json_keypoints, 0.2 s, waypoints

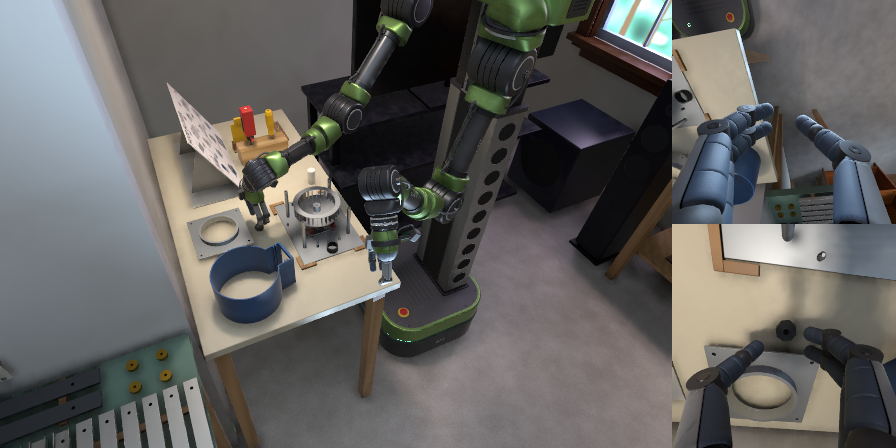R 666 -64 856, -1 0 -100, -21 98 0, 44, tips 0 -31 146, 12 29 146, -12 30 147. L 482 421 1030, 0 0 -100, 23 97 0, 25, tips 0 22 146, 12 -20 147, -12 -20 147. Base. Camera 852 984 1867, -29 -64 -71, -91 40 1
{"right": {"points": [666.3, -63.5, 975.5, 672.4, -94.9, 855.6, 658.9, -32.8, 855.5], "thumb": [0.0, -31.1, 145.5], "index": [11.5, 29.5, 146.3], "middle": [-11.5, 29.6, 146.6]}, "left": {"points": [482.1, 421.0, 1149.6, 487.5, 442.7, 1029.6, 477.1, 399.0, 1029.6], "thumb": [0.0, 21.7, 146.0], "index": [11.5, -20.2, 146.9], "middle": [-11.5, -20.4, 146.6]}, "base": [0.0, 0.0, 0.000]}

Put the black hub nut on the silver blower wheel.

{"right": {"points": [666.0, -62.9, 969.9, 672.0, -94.4, 849.9, 658.5, -32.2, 849.8], "thumb": [0.0, -31.2, 145.5], "index": [11.5, 29.6, 146.2], "middle": [-11.5, 29.6, 146.5]}, "left": {"points": [482.5, 420.9, 1149.5, 487.8, 442.8, 1029.5, 477.5, 398.9, 1029.5], "thumb": [0.0, 22.4, 145.8], "index": [11.5, -20.1, 146.9], "middle": [-11.5, -21.0, 146.6]}, "base": [0.2, -0.1, 0.000]}
